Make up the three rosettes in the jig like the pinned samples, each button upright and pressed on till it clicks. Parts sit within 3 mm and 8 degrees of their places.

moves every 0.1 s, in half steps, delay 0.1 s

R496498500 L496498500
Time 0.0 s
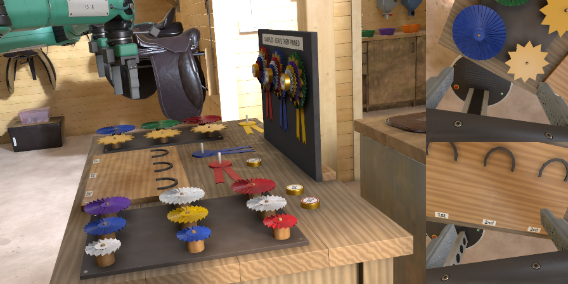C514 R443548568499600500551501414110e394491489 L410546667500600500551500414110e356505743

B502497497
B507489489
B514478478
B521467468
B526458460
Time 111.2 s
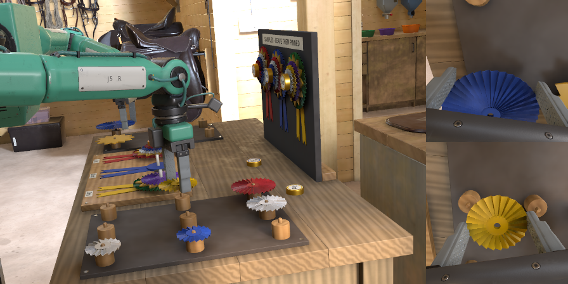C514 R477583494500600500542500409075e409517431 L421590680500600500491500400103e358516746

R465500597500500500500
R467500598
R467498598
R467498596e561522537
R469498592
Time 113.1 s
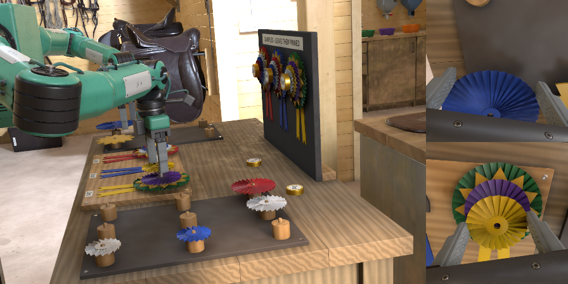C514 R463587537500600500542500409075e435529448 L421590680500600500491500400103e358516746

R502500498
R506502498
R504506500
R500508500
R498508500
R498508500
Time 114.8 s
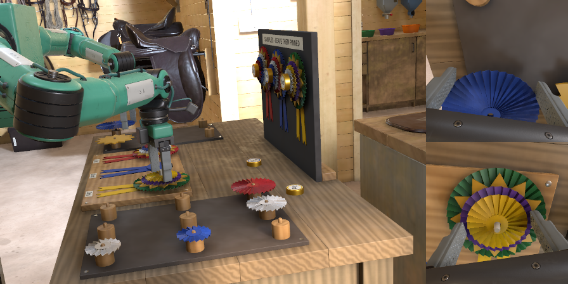C514 R464592537500600500542500409085e435531449 L421590680500600500491500400103e358516746

R498484498 L500488494
R496456496 L504470484
R492448472 L515464464
R489464432 L527474436
R483484404 L537486413
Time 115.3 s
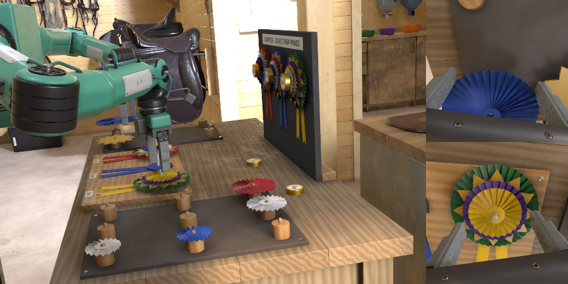C514 R463584532500600500542500409085e429526443 L424585674500600500491500400103e368517745

R482494392 L542494401
R482498392500500500485 L542498401e631514448
R480498394 L541500403
R480498394 L543498403
R480498394 L542498401
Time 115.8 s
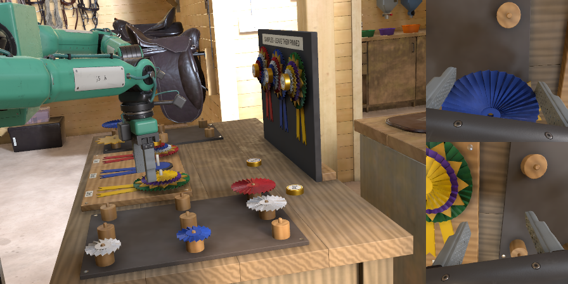C514 R459583506500600500542500409070e406516430 L434584650500600500491500400103e397520735

R482498392 L542498401
R482498394 L541500403
R480498394e420466491 L543500405
R480498394 L543498403
R482498396 L541498403
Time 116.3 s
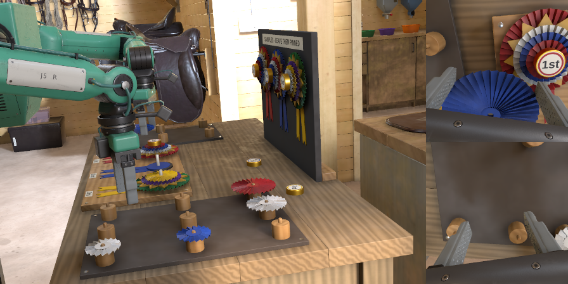C514 R455583476500600500542500409070e381503424 L447584622499600500491500400103e424525712

R480498398 L541498403e561500405
R481500406 L541498405
R483504418 L543498405
R487514442 L543498405
R492526468 L541498405
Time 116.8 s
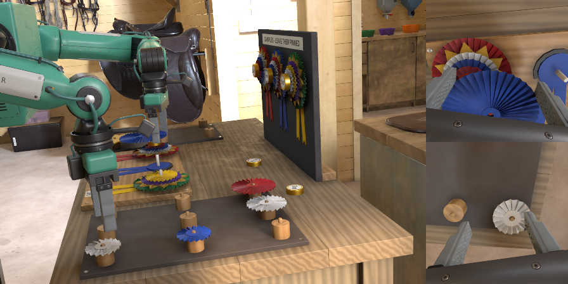C514 R450584449500600500542500409070e366496425 L459584594499600500491500400103e441526686

R496526488 L539500413
L535502425
L525512444
L512524470
L504522490
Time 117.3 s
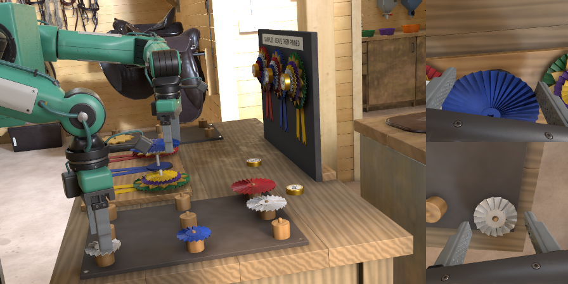C514 R450589444500600500542500409070e367495425 L470586572500600500491500400103e447526662

L500510500
hold
L498500502
hold
L498498502
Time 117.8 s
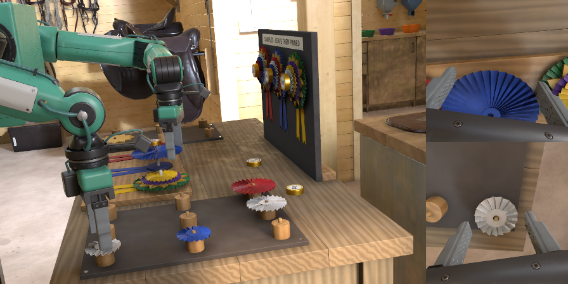C514 R450589444500600500542500409070e367495425 L471589570500600500491500400103e447528661

hold
R498498504e500512498 L498496506
Re500512498
R496496504
hold
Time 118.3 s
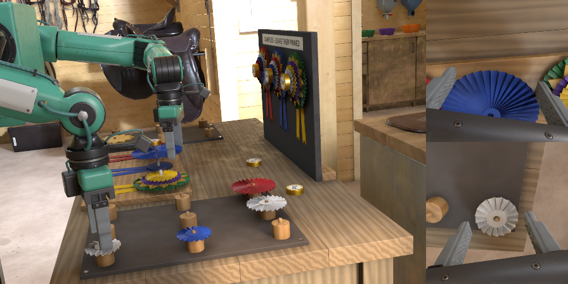C514 R450589444500600500542500409070e366496425 L471589570500600500491500400103e447528661

R498498502
hold
R500504502 L498500502
R500510502 L496502502
R500514502 L498504502
R498516502 L498506502
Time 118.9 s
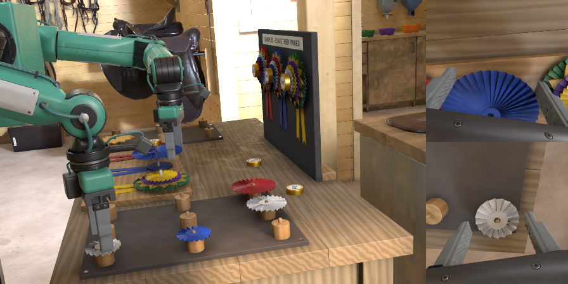C514 R450591444500600500542500409070e367497425 L470589571500600500491500400103e447528661

R498512502 L498508502
R498506500 L498508502
L498512502
L498516500
L498520500
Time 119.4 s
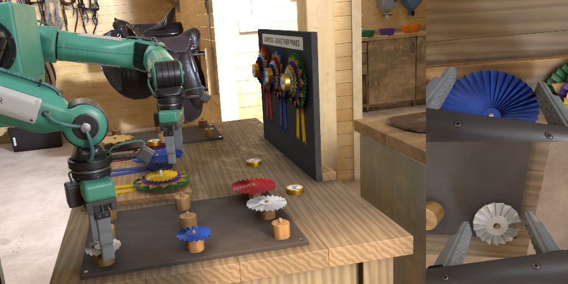C514 R450594444500600500542500409070e368497425 L471592571500600500491500400103e447529661

L496522502
L496518502
L498512502
hold
hold
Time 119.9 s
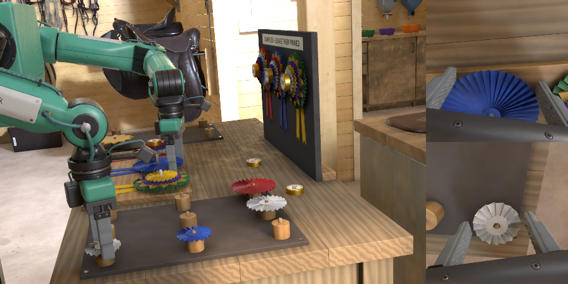C514 R450594444500600500542500409070e368497425 L470598571500600500491500400103e446532661

R498498502500500500484
hold
hold
hold
R498496502
R498492502500500500495
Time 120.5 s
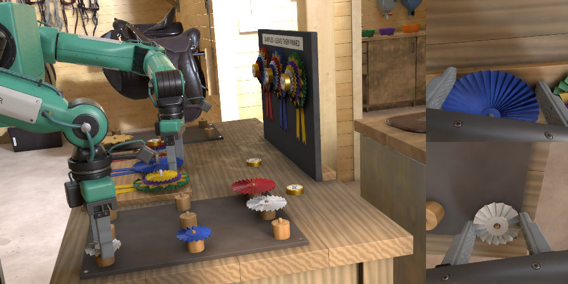C514 R450594444500600500542500409057e368497425 L470598571500600500491500400103e446532661

R498488502
R498480502
R498474502
R496482502
hold
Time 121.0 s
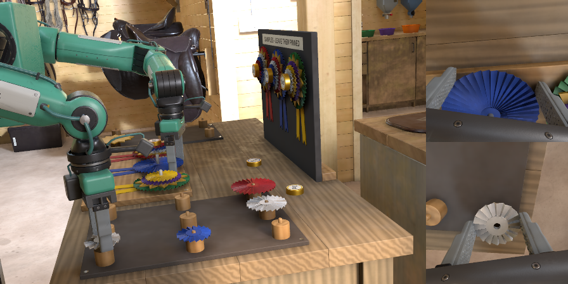C514 R450589444500600500542500409057e367496425 L470598571500600500491500400103e446532661

hold
L498498502500500500510
hold
R498496502
hold
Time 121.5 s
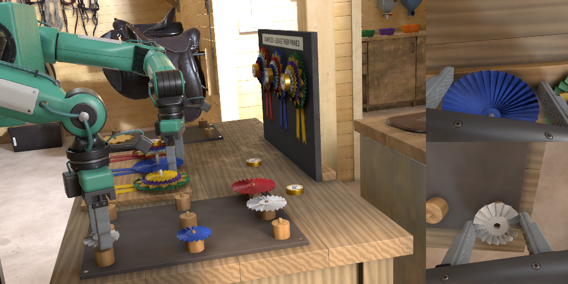C514 R450589444500600500542500409057e367496425 L470598571500600500491500400110e446532661

R498496504 L498496502
R500482510 L498472500
R502466524 L496444504
R505468552 L484436524500498500500
R509480578 L471444548500494500500
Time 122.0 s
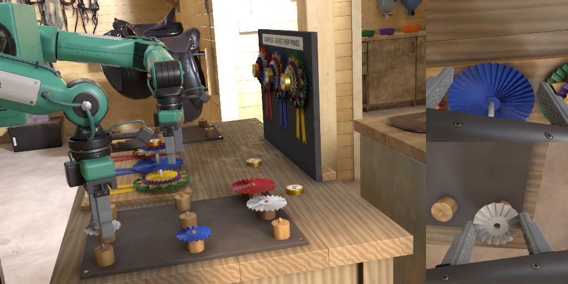C514 R451585448500600500542500409057e366496425 L470590571500600500491500400110e447529661

R511490596 L459464569500492500500
R512496604 L449488587500492500467
R514498608 L445498593500492500500
R514498606 L445500593500490502500
R512498606 L443500593500490502500e459508589
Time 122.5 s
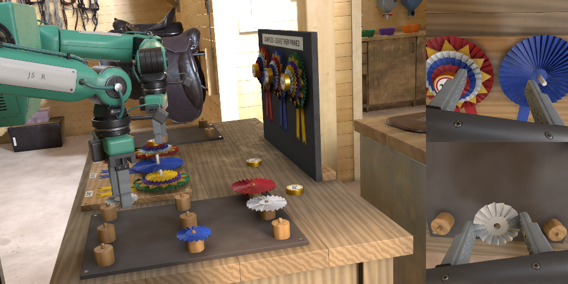C514 R455583478500600500542500409057e383504424 L456584595500600499500499400077e440525687

R512500606 L443500595502492500500e453508589
R512498606 L443500595502492500500e447502589
R512498606 L445500593500490502500
R512498606 L443500595500490502500
R514498606 L443500593500492500500
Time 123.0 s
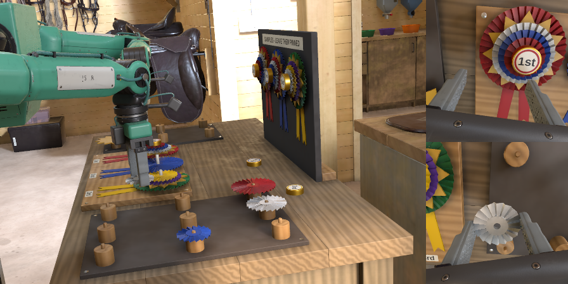C514 R459583507500600500542500409057e408517430 L441584621500600500509500400077e423526713

R512498604e601538550 L445500591500492500500
R510498600e599534560 L447500589502492502500
R511500590 L451504581502492502500
R509506578 L459512567500492500500
R505516552 L473522542
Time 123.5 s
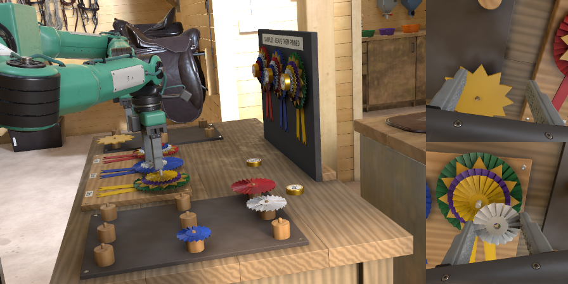C514 R462584531500600500542500409057e428525442 L429585642500600500516500401077e404524730

R502524526 L486530520
R500518508 L496522506
hold
hold
R498498500 L498498500500498500500
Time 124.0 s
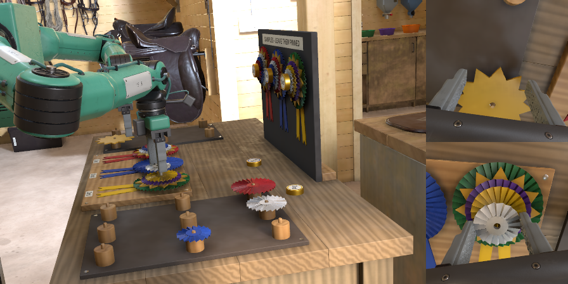C514 R463588537500600500542500409057e435530448 L426590646500600500517500401077e396526734

hold
hold
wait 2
L498498498
R498500498 L498500496
L498500498
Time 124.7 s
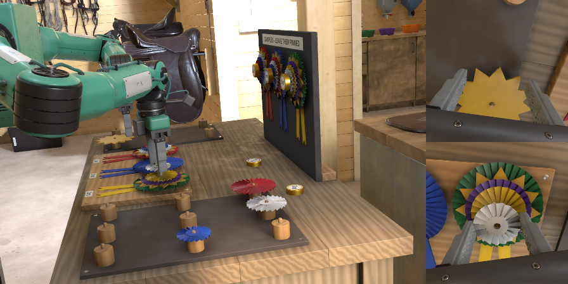C514 R463588537500600500542500409057e435530448 L426590646500600500518500402077e396526734

hold
hold
R502498500 L496504500500502500500
R506500500 L496510500
R504502500 L498514500
R500506500 L498514500
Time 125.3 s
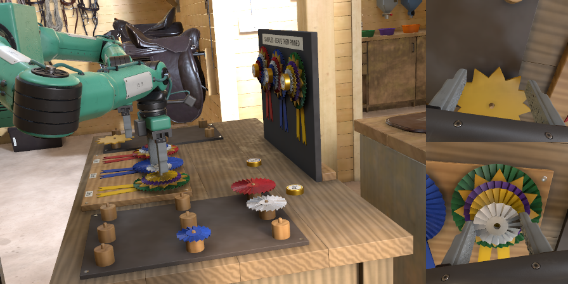C514 R463588537500600500542500409057e435530448 L426591646500600500517500401077e396526734

R498508500 L498510500
R498508500 L498504500
R498508500
R498508500
hold
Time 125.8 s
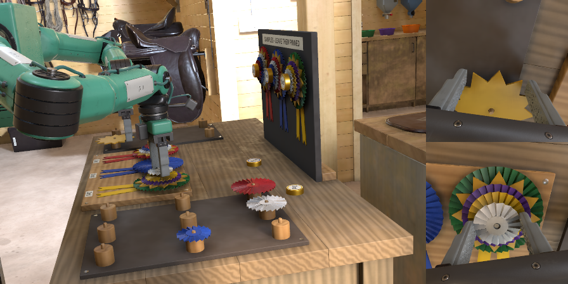C514 R464591537500600500542500409057e434531448 L426593646500600500517500401077e396528734

R498500502
L498500500500500500482
hold
hold
hold
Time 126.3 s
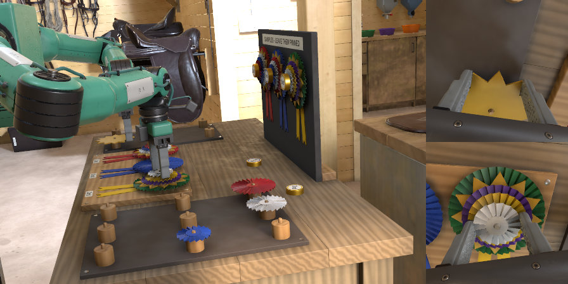C514 R464591537500600500542500409057e435531448 L426594646500600500517500401064e396528734

L498498500
L498494500500500500494
L498488500
L498480500
L498476500
L498484500
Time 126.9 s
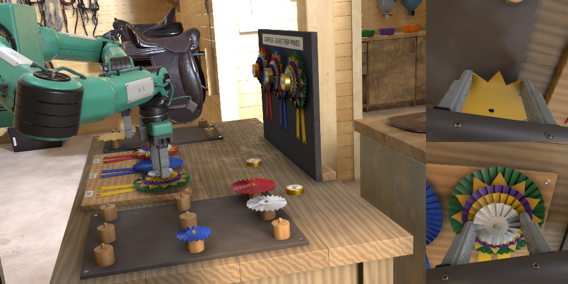C514 R464591537500600500542500409057e435531448 L426591646500600500517500401063e397527734

hold
L498498502
hold
L498498500
hold
R498498500500500500510
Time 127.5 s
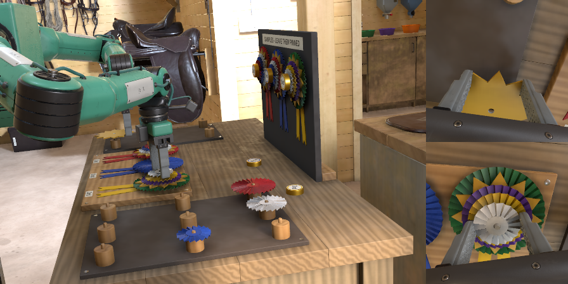C514 R464591537500600500542500409057e435531448 L426589646500600500517500401063e397526734

hold
hold
hold
R500486498 L502490494e512490494
R504462496 L506472484
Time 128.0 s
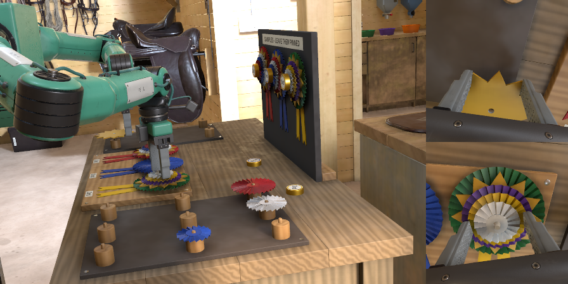C514 R464591537500600500542500409067e435531448 L426589646500600500517500401063e397526734

R522456486 L519468464
R550470471 L535480439
R573484457 L547490419
R581494451 L553496409
R583498451500500498536 L553498407
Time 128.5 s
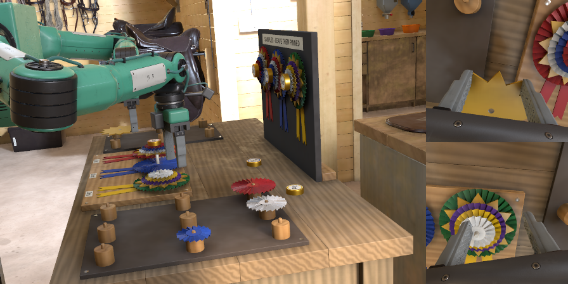C514 R477583530499600500542500409067e434527447 L435584631499600500517500401063e412525724

R581498453 L553498407
R581496453e514494510 L553498407
R581496453e518490512 L553498409
R581498455 L553498409
R577498455 L553498409
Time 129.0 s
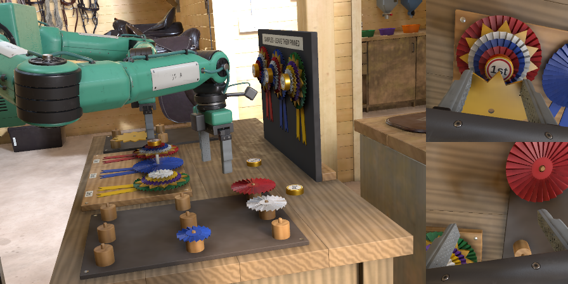C514 R503583515500600500542500409103e437525449 L452584602499600500517500401063e437528693

R569502461 L553498409
R559506467 L551498411
R542514477 L547500419
R520524490 L543502429
R504524498 L531510448
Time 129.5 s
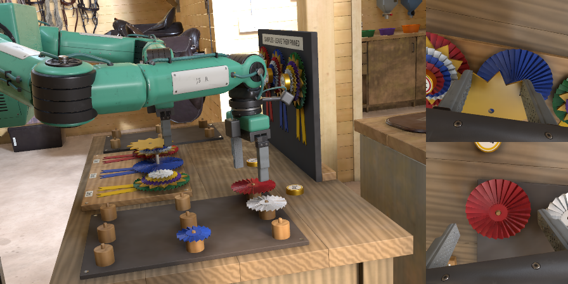C514 R517588507500600500542500409103e441527453 L467584578499600500517501401063e446528669

L516522470
R496500504 L506522488
L502510500
hold
hold
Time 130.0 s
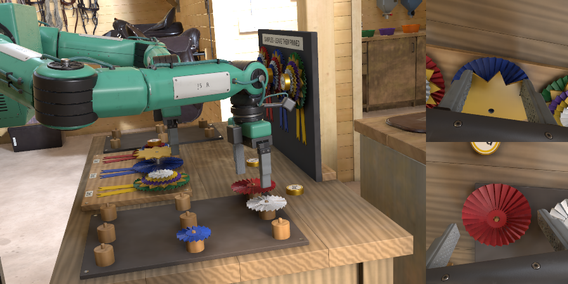C514 R517589507500600500542500409103e441528453 L470588573500600500517500401063e446529664

hold
hold
hold
R498496504 L498498504
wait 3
R498504500 L496498502
R498510500 L496500502
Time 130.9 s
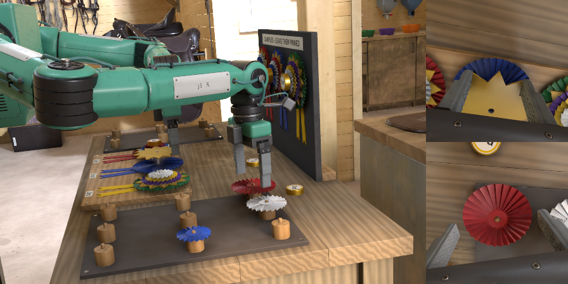C514 R517589507500600500542500409103e441528453 L470588574500600500517500401063e446529664

R498514502 L496504500
R498514502 L498506500
R498510502 L498506502
R498504502 L496508502
L496516502
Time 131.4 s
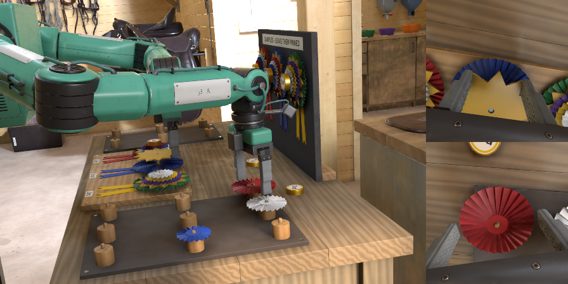C514 R517593507500600500542500409103e441529454 L469590574500600500517500401063e446530664

L498522502
L498518502
L498512502
L498506502
hold
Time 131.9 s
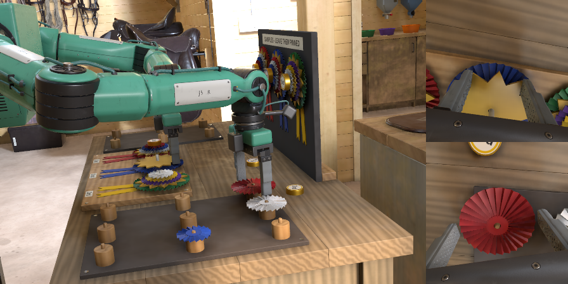C514 R517593507500600500542500409103e441529454 L469595574500600500517500401063e446533664

hold
R498498500500498500485
hold
hold
hold
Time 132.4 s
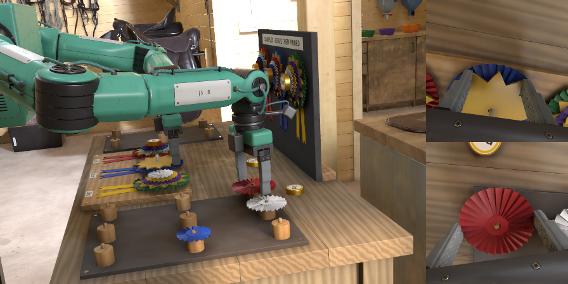C514 R518593507500600500543500410092e441529454 L469595574500600500517500401063e446533664

R496494502
R496490502500500500495
R498482502
R498476502
R498478502
R498486502
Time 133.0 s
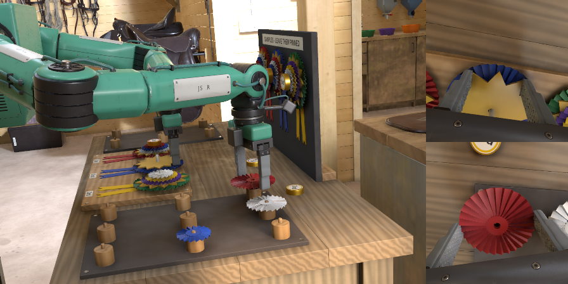C514 R517590507500600500543500410092e441528453 L469595574500600500517500401063e446533664

hold
hold
hold
L498498500500498500510
hold
hold
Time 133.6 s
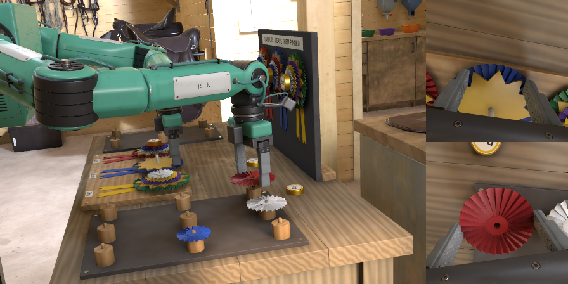C514 R517589507500600500543500410092e441528453 L469595574500600500518500402073e446533664

hold
R494488506 L498484502
R488470514 L496458502
R474464528 L496432504
R453476547e502492500 L496414508
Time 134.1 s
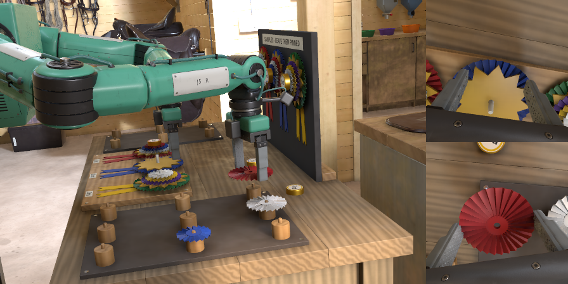C514 R515585510500600500543500410092e441527453 L469587574500600500518500402073e447528664

R439488563e504494502 L494406518
R433494573 L491408534
R429496577 L485428556500502500507
R429498577 L481458580
R429498577 L479484594
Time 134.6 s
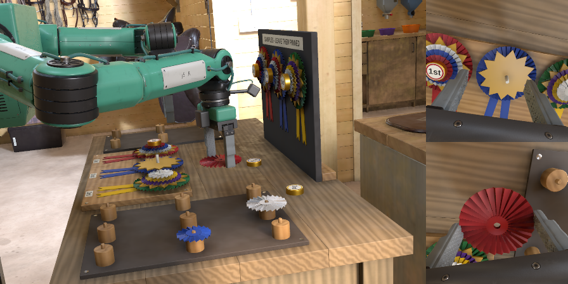C514 R497583529501600500543500410092e442527454 L467566586500600500517500401080e445518677

R429498579 L478496600
R429498577 L476500600
R429500575 L477500596
R429500575e529512538 L479498588
R429498575 L481498576
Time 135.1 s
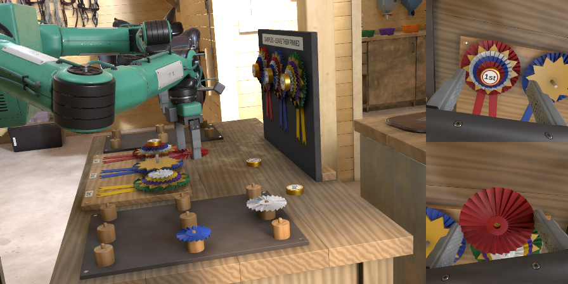C514 R477583550500600500543500410092e448531462 L461566612500600500517500401080e434518701

R429496575 L485498562
R431500575 L487498550
R437500567500502500500 L492498532
R445502559
R459510543 L498500502
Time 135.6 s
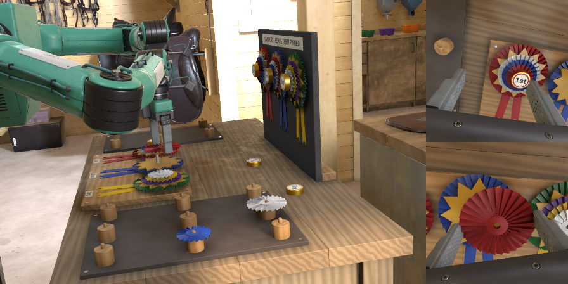C514 R459583569500600500542500409092e456537477 L459566623500600500517500401080e427518711

R476522524
R486522510
hold
R498500500
hold
